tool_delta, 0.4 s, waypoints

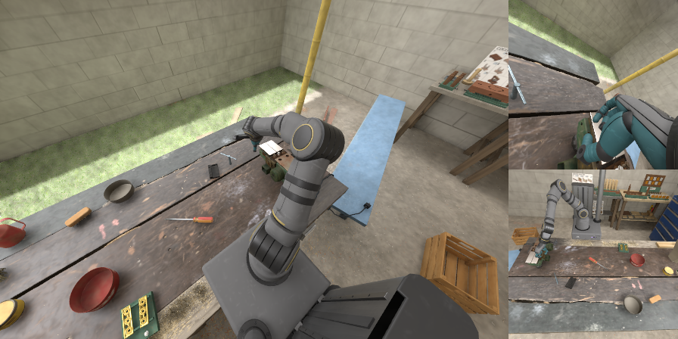R 9 588 605, 3 100 -8, 19 7 98, 13, tips 14 21 90, 14 57 91, 5 36 63. Base. Head -38 52. Camera 1560, 0 78 62, 100 0 0

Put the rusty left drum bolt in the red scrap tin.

R407494505504494480499t500500500i500497500m500500500 B500500500 E500500
